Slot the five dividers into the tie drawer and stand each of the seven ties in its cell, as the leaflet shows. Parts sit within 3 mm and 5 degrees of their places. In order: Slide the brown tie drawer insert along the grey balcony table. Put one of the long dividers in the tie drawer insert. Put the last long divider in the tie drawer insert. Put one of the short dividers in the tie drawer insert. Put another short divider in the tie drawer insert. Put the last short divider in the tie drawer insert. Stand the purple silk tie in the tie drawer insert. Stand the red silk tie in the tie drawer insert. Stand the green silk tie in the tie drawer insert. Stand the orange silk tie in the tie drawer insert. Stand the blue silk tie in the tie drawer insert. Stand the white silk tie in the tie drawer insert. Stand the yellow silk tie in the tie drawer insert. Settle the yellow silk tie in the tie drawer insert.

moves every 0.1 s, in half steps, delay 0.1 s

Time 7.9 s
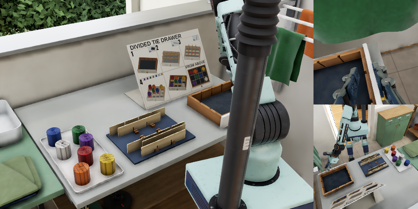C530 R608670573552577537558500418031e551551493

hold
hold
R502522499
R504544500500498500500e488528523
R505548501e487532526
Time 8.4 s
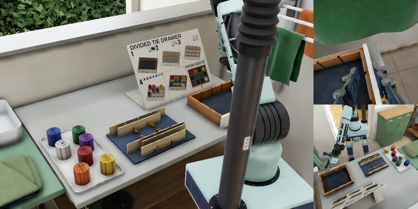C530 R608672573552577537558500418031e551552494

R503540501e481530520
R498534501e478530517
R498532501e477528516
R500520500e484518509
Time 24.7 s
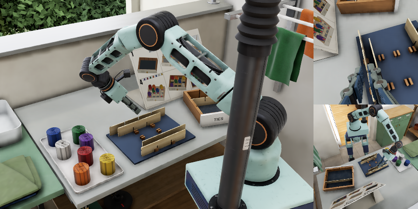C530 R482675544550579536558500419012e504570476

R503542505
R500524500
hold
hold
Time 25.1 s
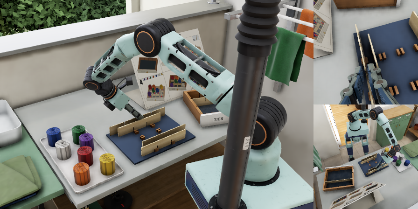C530 R484684546551578536558499419012e502575478

hold
R500500500500500500488
hold
hold
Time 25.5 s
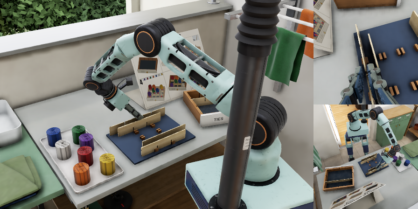C530 R484684546551578536558499419007e502575478

hold
hold
hold
R500496500
R500470500
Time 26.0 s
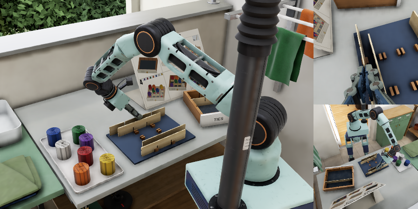C530 R484684546551578536558499419002e502575478

R502440499
R510424501
R526426508500502500500
R558452520500506500500
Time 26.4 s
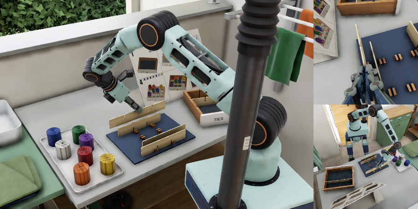C530 R484673546550578536559500419002e505568476

R586480529500510500500e542466517
R600496533500512500500e543474523
R600498533500512500500
R601500532499510498500
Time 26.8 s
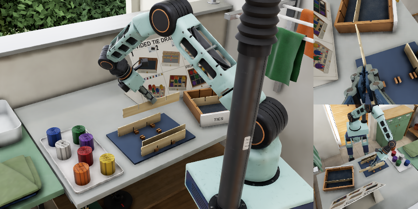C530 R501667551552579533553500415002e514559478

R602500534500510500500
R601500535502510499500
R600498533500510500500
R600500533500512500500
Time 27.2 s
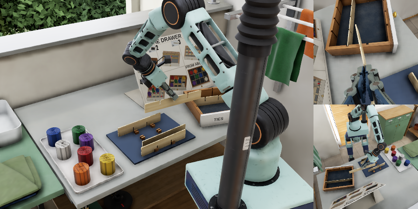C530 R523667559555578529547500411002e521556482

R601500532500512500500e541494527
R601498532502510499500e543496526
R602498534502510499500
R601500532500510500500
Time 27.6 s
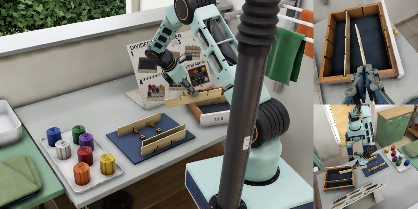C530 R545667566557578524539500408002e530555487

R599500531500510500500
R601500532500510500500
R594502531500510500500
R571514524
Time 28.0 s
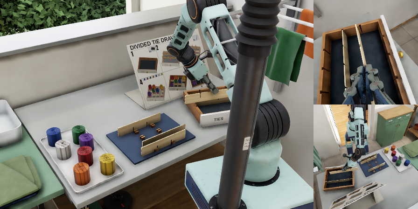C530 R567667573559579520532500405002e539556493

R543526515502504499500
R520520507
hold
hold
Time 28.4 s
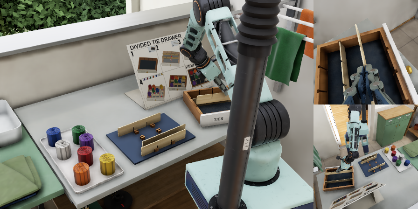C530 R578671577560578517527500404002e542559498

hold
R498506501
R497512499
R499516498
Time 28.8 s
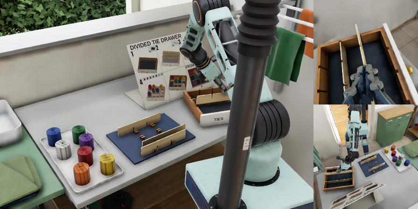C530 R578671577560578518528500404002e542560498

R500516500500498500500
R500522500
R500530500
R500536500
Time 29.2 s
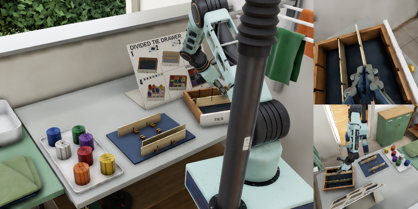C530 R578675577560578518528500404002e541562499

R500538500
R500532500
R500524500e502514511
R500512500e506506506
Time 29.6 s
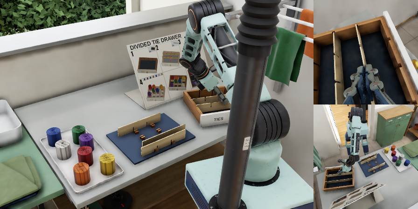C530 R578683576560578518528500404002e539567502

R500504500
hold
hold
R500504500500500500510
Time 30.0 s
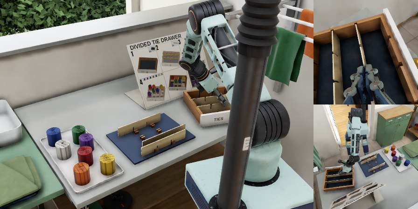C530 R578684577560578518528501404002e540567502

R500504500501500502509
hold
R500498500500500500500
R499482498
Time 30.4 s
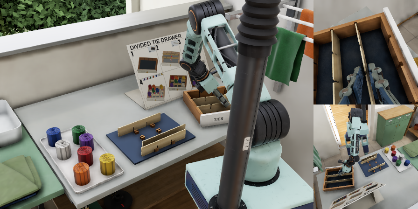C530 R578684577559578518528501404015e540567502

R497452499
R484438484
R457450458498496501500
R435472438498492501500
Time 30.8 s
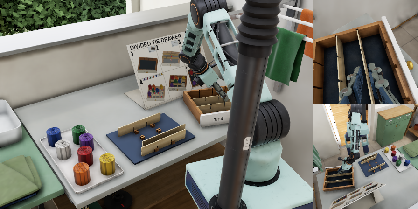C530 R575675574559579519529501404015e540561498

R423490431500492500500
R421500427500492500500
R419504424498492501500e469474458
R420504426497492499500e474478459
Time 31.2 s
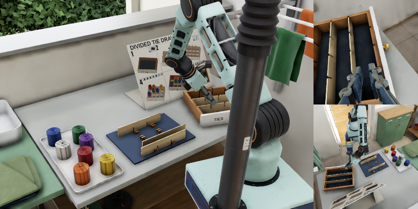C530 R558673558557579523536501407015e533553487

R420504426497492499500
R419502424498492501500
R419502424498492501500
R419502424498490501500
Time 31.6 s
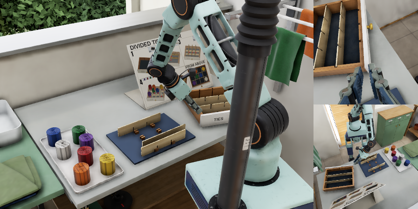C530 R541673542555579527542501409015e527548477

R417504423498490501500
R418502422498492501500
R417504423498492501500
R419504424498492501500e478500469
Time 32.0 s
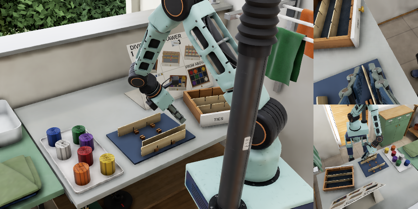C530 R523673525553579530549501413015e520546467

R419504424498492501500
R419502424498492501500
R419502424498490501500
R430502434498492501500
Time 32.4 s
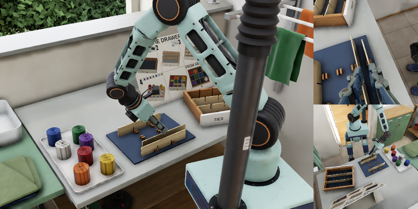C530 R506674508550580533555501416015e515546459

R446502450498494501500
R465502467
hold
hold
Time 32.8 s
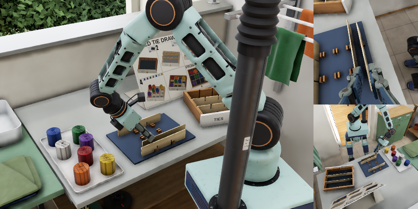C530 R495674498549580535558500418015e510548454

R501500502
hold
R504510502
R514528508500498500500
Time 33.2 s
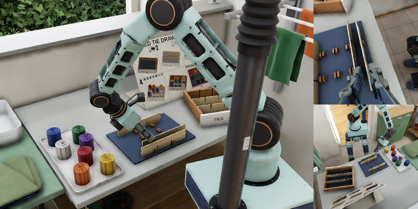C530 R496674498548580535558500418015e510548454

R518540511
R510542506
R501532502
R498516501
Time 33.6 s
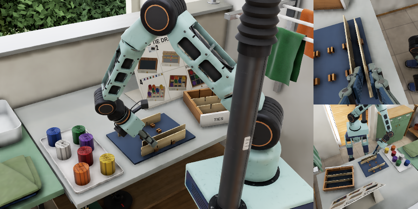C530 R498683500549580535558500419015e507552456

R500504500
hold
hold
R500500500500500500485
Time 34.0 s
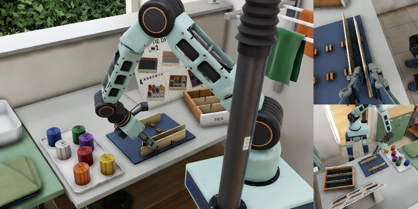C530 R498684500548580535558500419015e506553456

hold
hold
hold
hold
